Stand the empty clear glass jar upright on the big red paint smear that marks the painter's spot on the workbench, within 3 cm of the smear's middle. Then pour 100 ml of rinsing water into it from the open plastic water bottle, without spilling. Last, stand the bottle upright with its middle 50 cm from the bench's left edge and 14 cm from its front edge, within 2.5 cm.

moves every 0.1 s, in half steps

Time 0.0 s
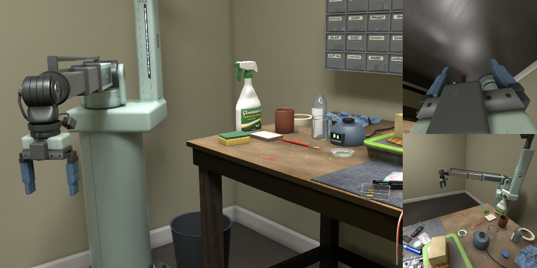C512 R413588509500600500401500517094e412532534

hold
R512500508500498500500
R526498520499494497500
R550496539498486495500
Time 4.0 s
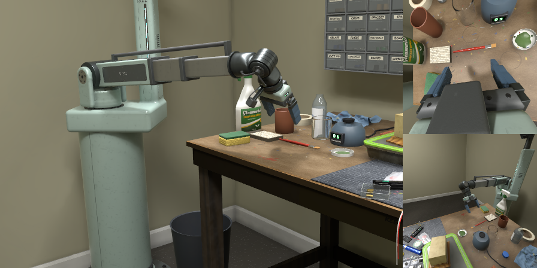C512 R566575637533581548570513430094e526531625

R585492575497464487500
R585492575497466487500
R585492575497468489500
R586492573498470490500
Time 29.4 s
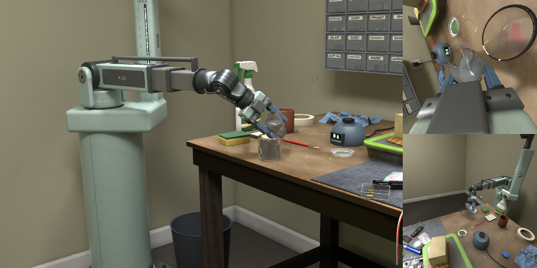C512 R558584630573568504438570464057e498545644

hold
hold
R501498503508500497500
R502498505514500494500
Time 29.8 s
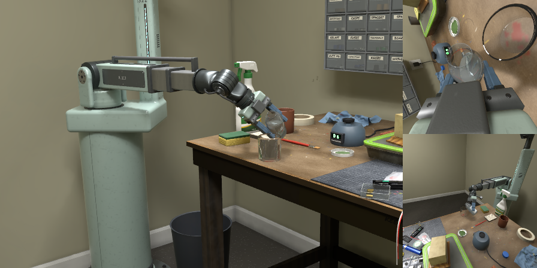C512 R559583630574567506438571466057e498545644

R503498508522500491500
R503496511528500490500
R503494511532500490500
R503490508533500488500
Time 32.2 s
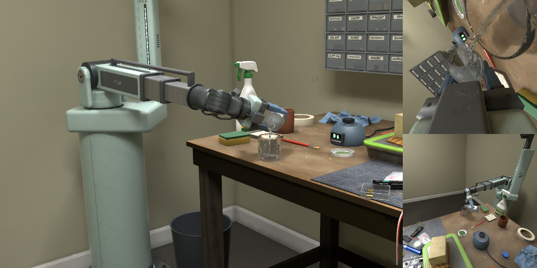C512 R560578633585536537456588515057e494555630

R500496500503500499500
R500496500504500497500
R500498500505500498500
R500498500505500498500
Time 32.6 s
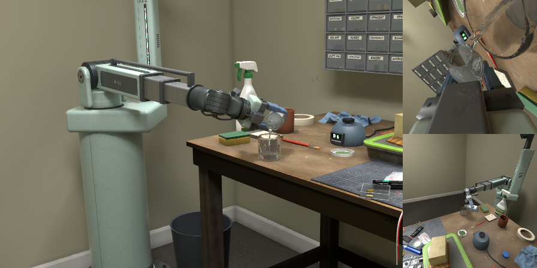C512 R560577633586534539457588518057e494556630

R500496500
R498496499503500499500
R498496499505500498500
hold
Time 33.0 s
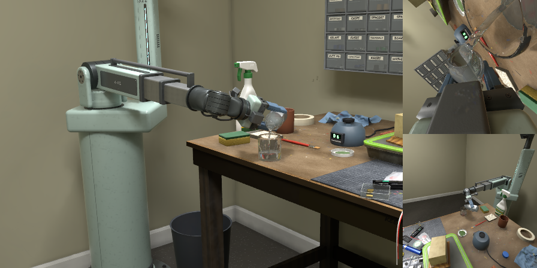C512 R559576633586532540458588521057e494556629

R500498500504500497500
R500496500504500497500
R501496498505500498500
R501498498504500500505
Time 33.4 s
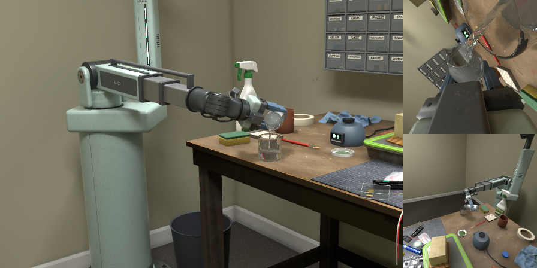C512 R559576633586530541459588524057e494557628

R500498500503500499500
R500496500504500497500
hold
hold
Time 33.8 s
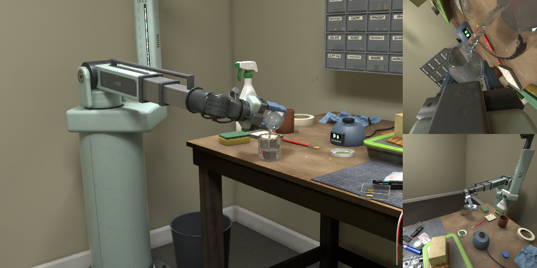C512 R560575633587528541460588526057e494558628

hold
hold
hold
R499504502495500502500
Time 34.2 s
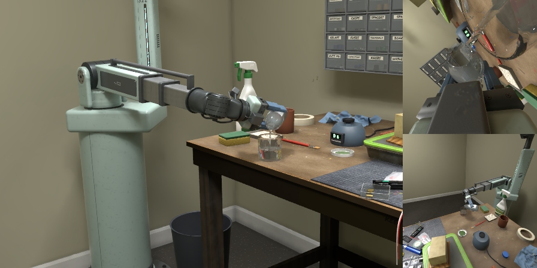C512 R560575633587528541460588526056e494558628

R499508502488500505500
R501514503478500509500
R502518501472500510500
R500518500467500512500
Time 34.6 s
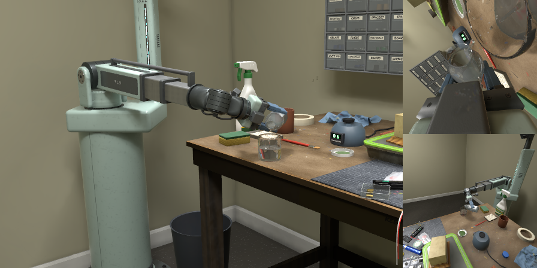C512 R560578633585538537455588513056e494555631

R498518499464500513500
R498516499464500513500
R500514496464500513500
R497512492466500514500
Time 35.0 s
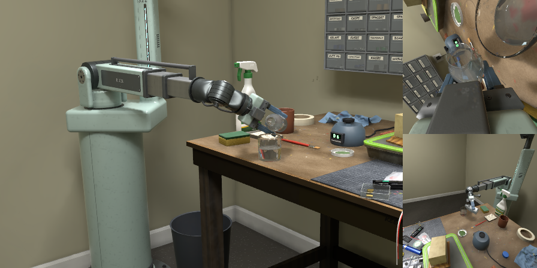C512 R560582633581554525447584490056e496550637

R497508492469500511500
R506496492473500509500
R516484486478502509500
R530474477477504510500
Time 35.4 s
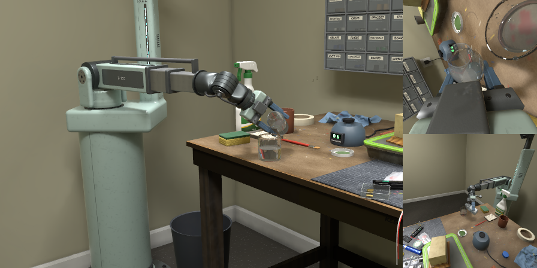C512 R561581630576564513441576474056e499545641

R540468466471504512500
R543472459466504514500
R542480454466504514500
R540490453463504515500
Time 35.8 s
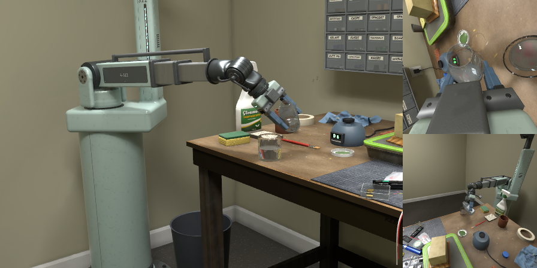C512 R569576623570572495433562460056e510536642

R534500450463504515500
R532506451465504516500
R527510451466504514500
R526514450465504516500
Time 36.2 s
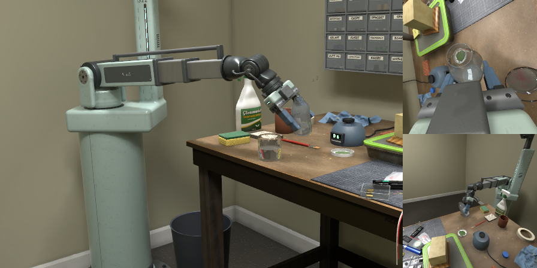C512 R576577612561575474426543448056e521535642

R524518449465504516500
R522524448465504516500
R519528449463504515500
R520534447463504515500
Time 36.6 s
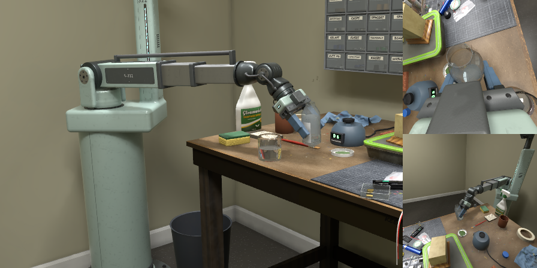C512 R581581601552572453421519442056e531541643

R518538448468504515500
R514538455474504511500
R510534467480502508500
R504530484489502503500
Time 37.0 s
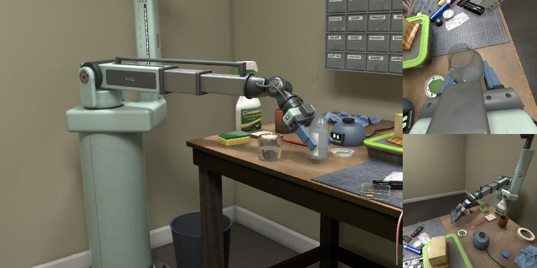C512 R584589592545565439419501442056e538551642

R500526496
R500516500
R500504500
hold
